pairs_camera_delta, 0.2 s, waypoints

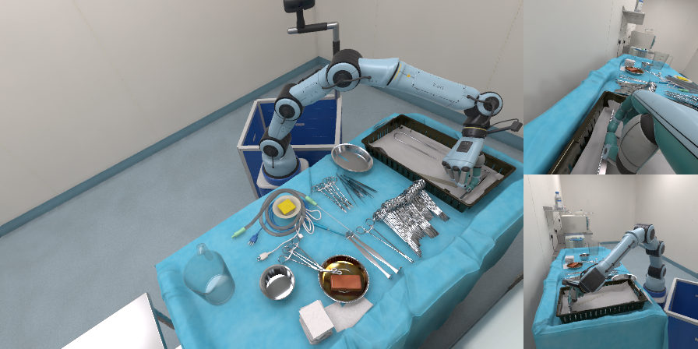R 671 46 912, 34 87 35, -84 45 -31, 0, tips 20 45 129, 22 62 130, 8 54 75, -12 51 67, -26 50 61. Camera 848, -21 -67 -71

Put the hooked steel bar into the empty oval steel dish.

position x=-7 y=-6 z=-5 rotation rx=-1.3 ry=-2.1 rz=-0.4 grip=+1 thumb thumb_x=+4 thumb_y=+13 thumb_z=-7 index index_x=+3 index_y=-11 index_z=-7 middle middle_x=+0 middle_y=+0 middle_z=+0 ring ring_x=+0 ring_y=+0 ring_z=+0 little little_x=+0 little_y=+0 little_z=+0
